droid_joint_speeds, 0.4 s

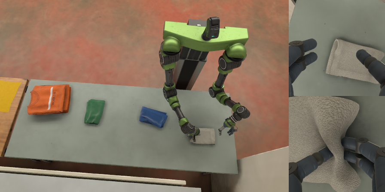R joints -26 15 82 44 -79 109, 511 90 822, 2 13 -99, 9 -99 -13, 10, tips 0 -12 139, 12 15 143, -12 15 143. L joints 25 4 127 54 -105 96, 518 299 1018, 47 0 -88, 22 -97 12, 60, tips 0 39 146, 12 -38 146, -12 -38 146. Torso joints 638. Base. Camera 961 -328 2599, -40 -3 -91, -10 99 2

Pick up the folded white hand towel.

[-0.02, 0.02, -0.03, -0.01, 0.02, 0.01, 1.00, 0.000, 0.006, -0.001, 0.000, -0.007, 0.001, 0.000, -0.007, 0.000, 0.00, 0.00, 0.00, 0.00, 0.00, 0.00, 0.52, 0.000, 0.000, 0.000, 0.000, 0.000, 0.000, 0.000, 0.000, 0.000, 0.000, 0.000, 0.000, 0.000]
